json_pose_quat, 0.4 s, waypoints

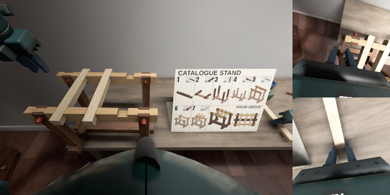R 422 -664 819, 26 0 -97, 0 -100 0, 28. L 445 350 1127, 26 0 -97, 0 -100 0, 26. Base. Head 0 48. Camera 108 0 1357, 67 0 -74, 0 -100 0
{"right": {"position": [0.422, -0.664, 0.819], "rotation": [0.001, 0.992, 0.000, 0.130], "gripper": 0.028}, "left": {"position": [0.445, 0.350, 1.127], "rotation": [0.002, 0.991, -0.001, 0.132], "gripper": 0.026}, "base": [0.000, 0.000, 0.000], "head": [-0.001, 0.837]}

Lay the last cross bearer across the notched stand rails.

{"right": {"position": [0.450, -0.647, 0.952], "rotation": [-0.013, 0.989, 0.003, 0.148], "gripper": 0.000}, "left": {"gripper": 0.027}, "head": [-0.003, 0.835]}
